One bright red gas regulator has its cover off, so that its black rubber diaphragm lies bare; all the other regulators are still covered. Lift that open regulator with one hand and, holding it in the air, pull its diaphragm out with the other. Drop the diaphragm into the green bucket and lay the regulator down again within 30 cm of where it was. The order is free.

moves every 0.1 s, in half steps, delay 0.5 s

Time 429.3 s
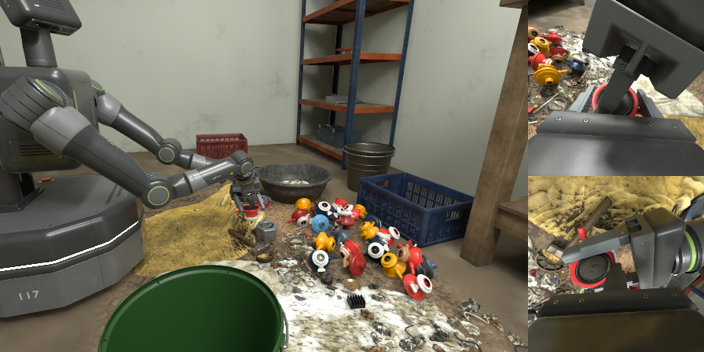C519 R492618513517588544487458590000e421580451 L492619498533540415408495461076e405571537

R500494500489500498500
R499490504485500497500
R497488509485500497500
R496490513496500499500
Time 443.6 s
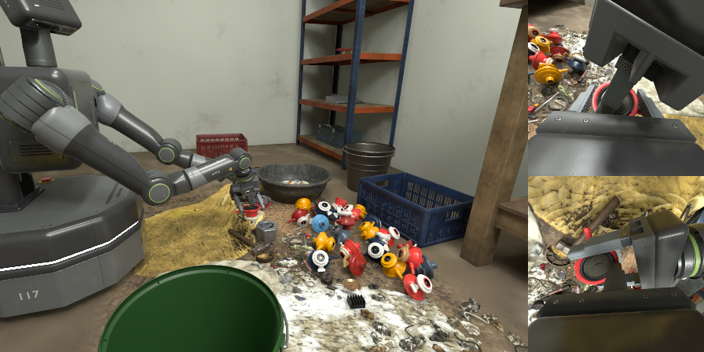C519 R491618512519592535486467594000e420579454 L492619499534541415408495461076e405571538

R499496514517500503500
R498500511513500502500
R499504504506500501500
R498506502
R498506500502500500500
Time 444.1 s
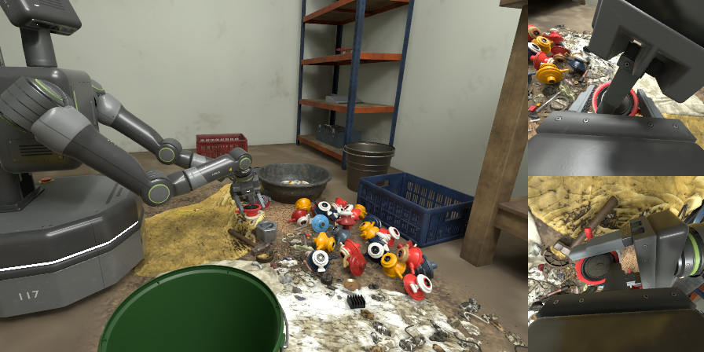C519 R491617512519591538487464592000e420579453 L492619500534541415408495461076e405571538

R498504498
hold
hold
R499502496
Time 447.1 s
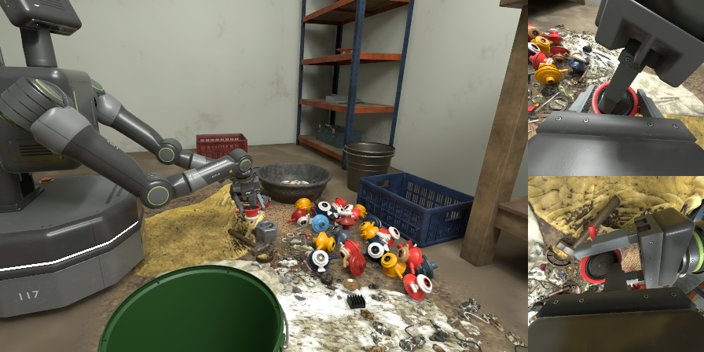C519 R492617510518590538486464592000e420580451 L492619499534541415408495461076e405571538

R507502472
R502508487
R501510496
R500510498
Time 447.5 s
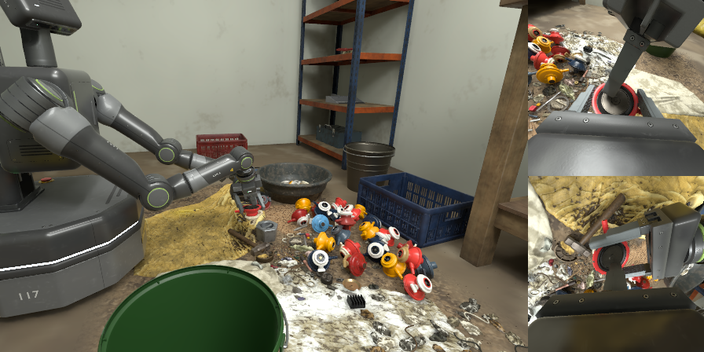C519 R493614504518591537487465593000e422580449 L492619500534541415408495461076e405571538

R500512498
R500514498
R499516496
R499516496
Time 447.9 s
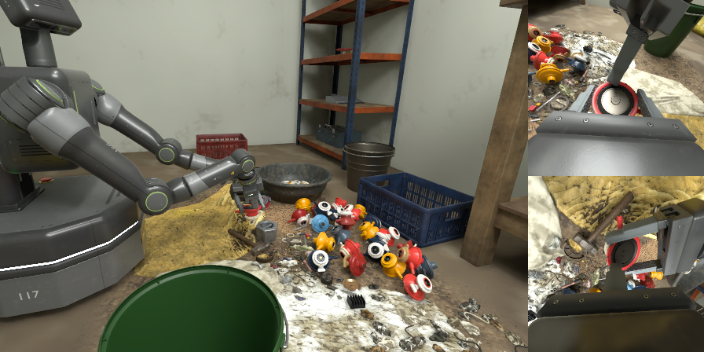C519 R495615499518591538486464592000e422582444 L492619500534541415408495461076e405571538

R500514498
R500512498
hold
hold
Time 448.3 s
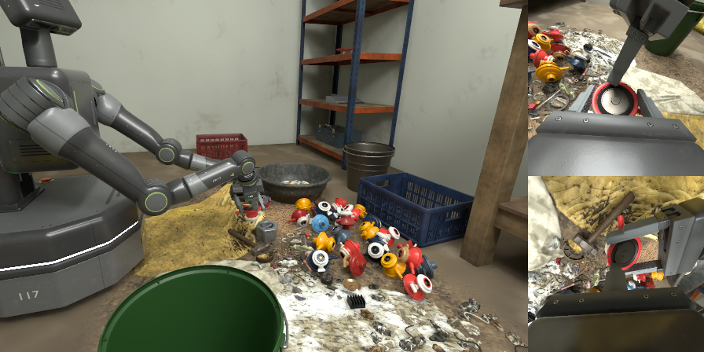C519 R495617499518591538486464592000e422582444 L492620500534542416408495460076e405571538

R498492500
R498480502498500498500
R498474511496500499500
R495474519496500499500
R491482532494500499500
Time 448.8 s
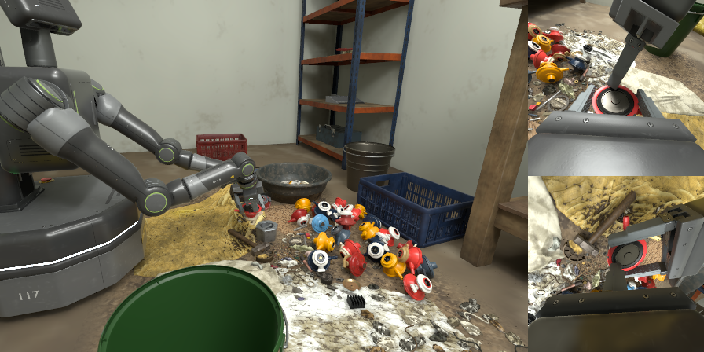C519 R495618499518591538487464592000e422582444 L492620500534542416408495460076e405571538

R490492545492500499500
R489498551492500499500
R486498549493500497500
R489498539493500497500
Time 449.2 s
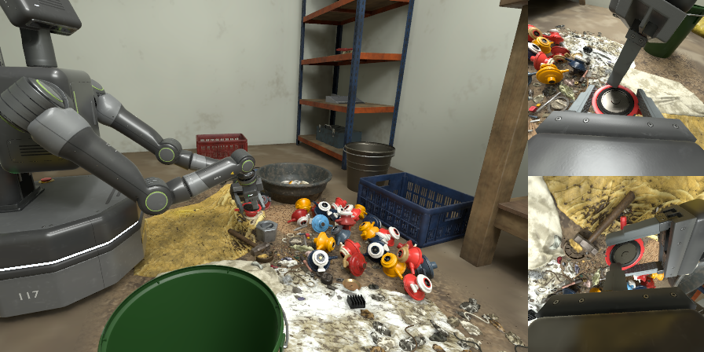C519 R495616499519591536486466593000e422582445 L492619500534541415408495461076e405571538

R493498530496500499500
R497498515
hold
hold
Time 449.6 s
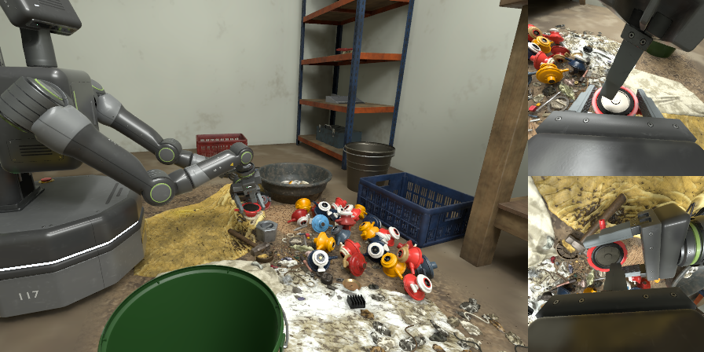C519 R493613507519593532486471595000e422577453 L492619500534541415408495461076e405571538

hold
hold
hold
hold
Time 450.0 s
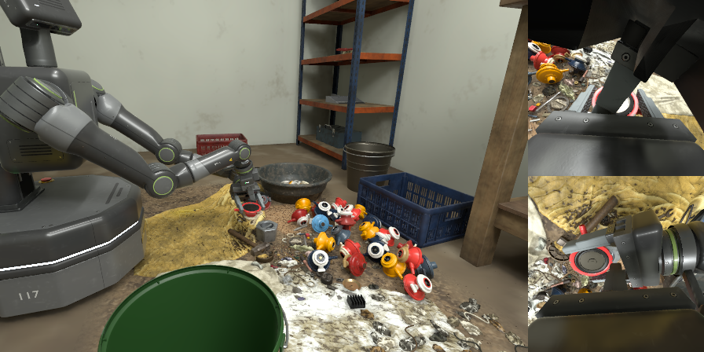C519 R491613515520594528486475596000e421575458 L492619500534540415408495461076e405571538

hold
R498498500504500501500
R500498500513500504500
R502500498521502506500
R501500496528502509500
R499502496530500511500
R499502496532500510500
R499500496530502509500
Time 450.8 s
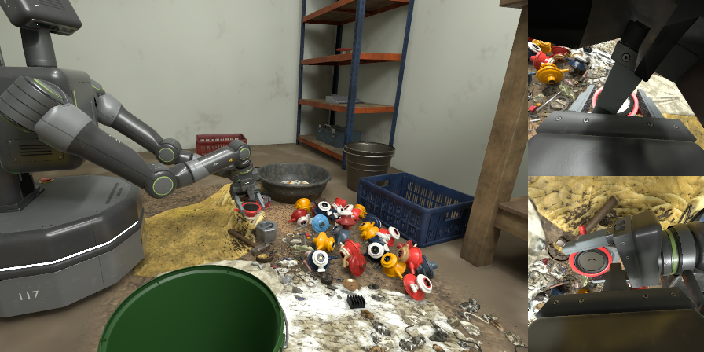C519 R491613515519594530486473595000e421575458 L492619500534541415408495461076e405571538

R501500496526502508500
R502502498519502505500
R500506498514500501500
R500502498508500501500
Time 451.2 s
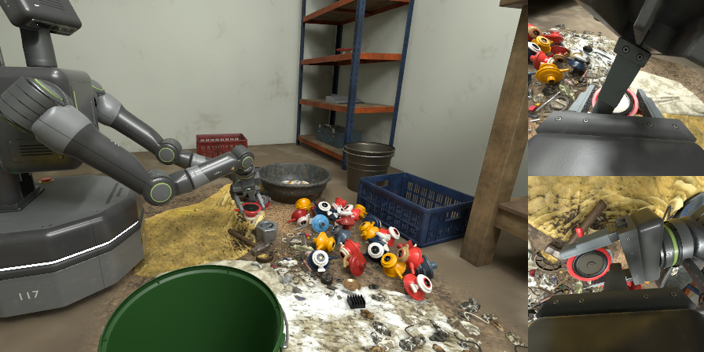C519 R491614515514587547489454588000e422578451 L492619500534541415408495461076e405571538

R498500498
hold
hold
hold
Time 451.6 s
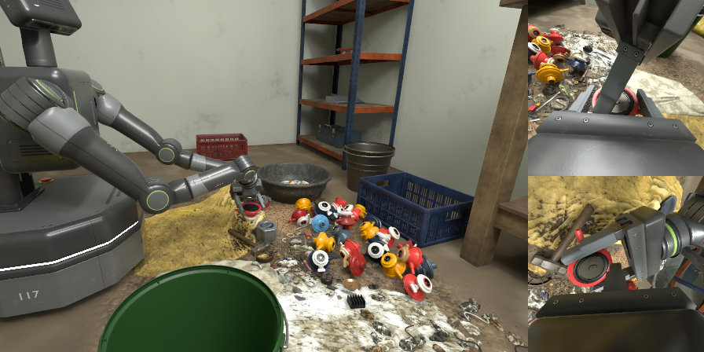C519 R491614514510577563494437578000e423581445 L492619500534541415408495461076e405571538

R500502500
R498506502
R498506500
R498504500
hold
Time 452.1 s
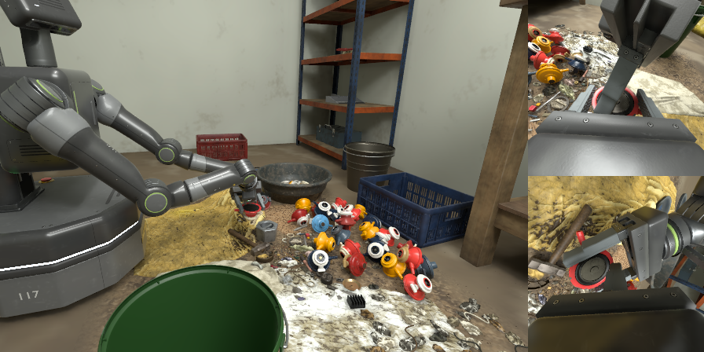C519 R491615514509575566494435575000e422582443 L492619500534541415408495461076e405571538

hold
hold
R499504496
R499504494
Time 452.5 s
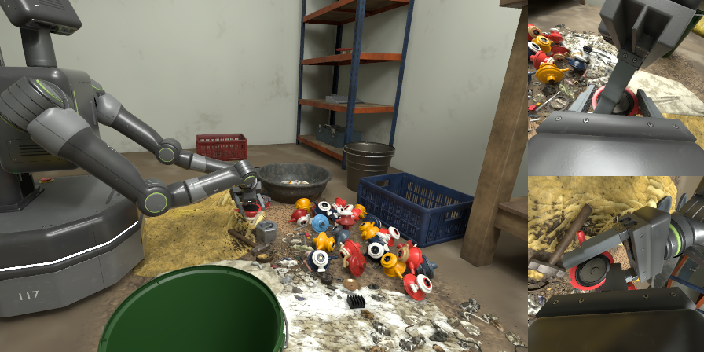C519 R491616514509575566494434575000e422582443 L492619500534541415408495461076e405571538

R501506492
R501504492
hold
R499504494
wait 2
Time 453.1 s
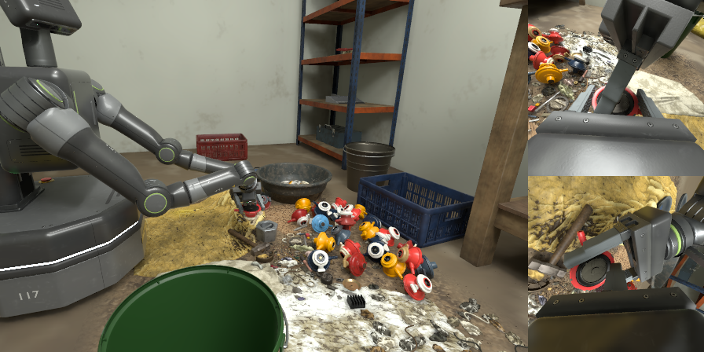C519 R491616514509575566494434575000e422583443 L492619500534541415408495461076e405571538

R501504492
R500504490496500501500
R500506490
R502506489496500499500
R502506487
R501506486
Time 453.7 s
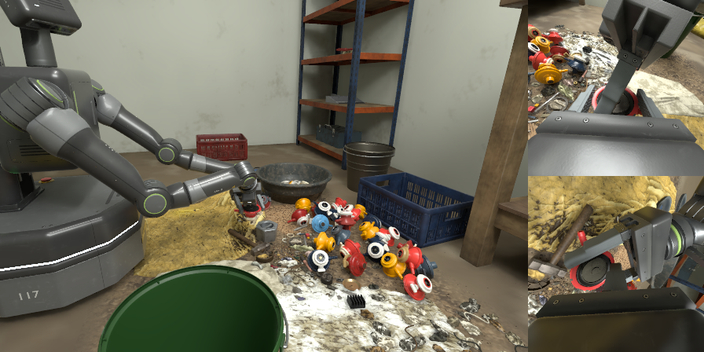C519 R491616513509574566494434575000e422583443 L492619499534540415408495461076e405571538

hold
hold
hold
R502506489492500499500
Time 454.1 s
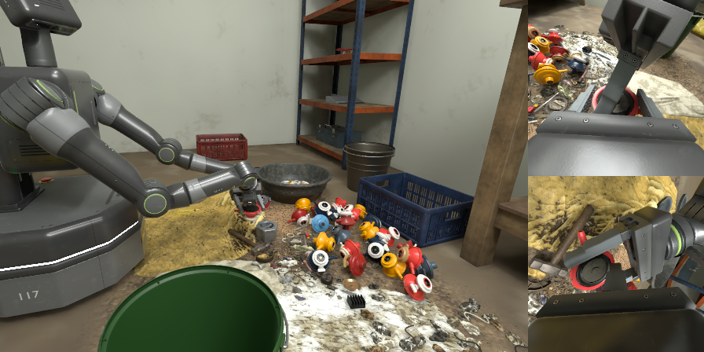C519 R491616513509575566494434575000e422583442 L492619499534540415408494461076e405571538

R502506489490500500500
R502506489489500498500
R502506489487500498500
R502506489487500498500
R502506489487500498500
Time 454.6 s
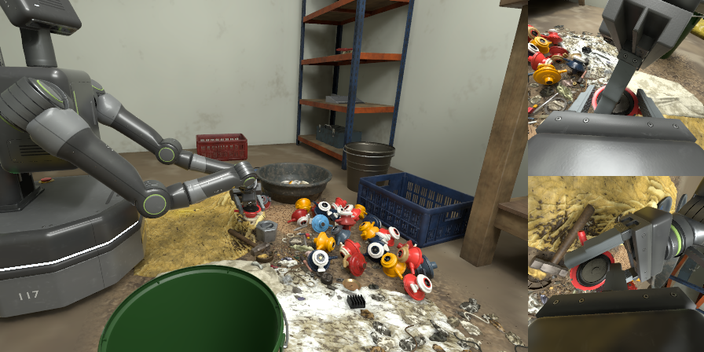C519 R491616512509575566493434575000e422583442 L492619498534540415408494461076e405571538

R502506489487500498500
R502506489489500498500
R502506487491500497500
R502506487492500499500
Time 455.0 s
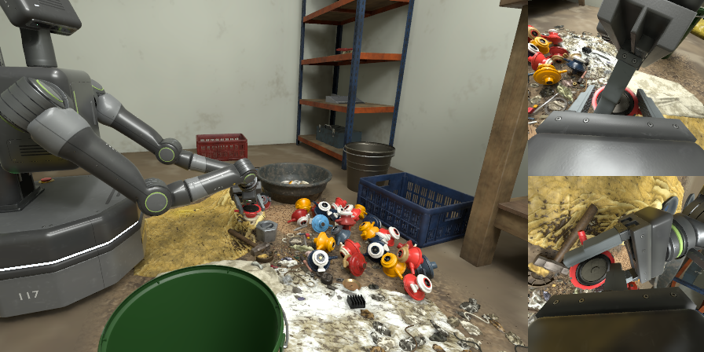C519 R491616512509578562493438578000e422582444 L492619498534540415408494461076e405571538

hold
hold
R502506489493500497500
R502506489491500497500
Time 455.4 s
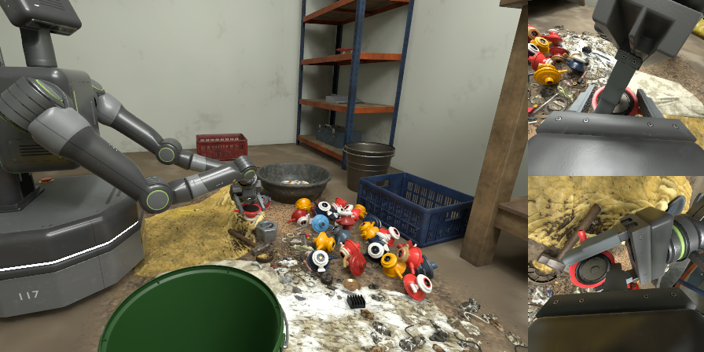C519 R491616513510581558492443582000e422581445 L492619498534540415408495461076e405571538

R500506490489500498500
R500506490487500498500
R500506490487500498500
R500506488487500498500
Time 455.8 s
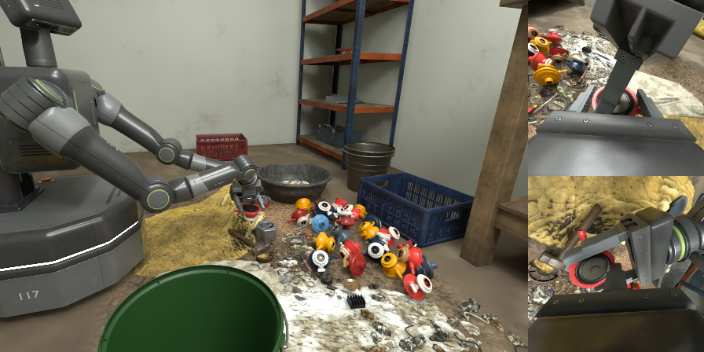C519 R491616512510582556492444583000e423581446 L492619498534540415408494461076e405571538

R500506488487500498500
R500506490488500500500
R501506492488500500500
R501506492490500500500
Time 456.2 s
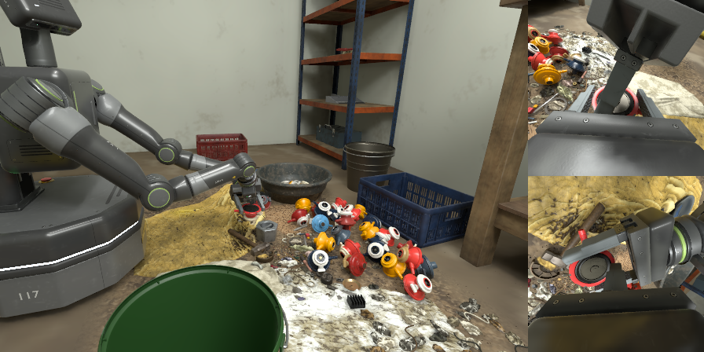C519 R491616513511584553491448585000e423580447 L492619498534540415408494461076e405571538

R501506492492500499500
R499506494494500499500
hold
hold
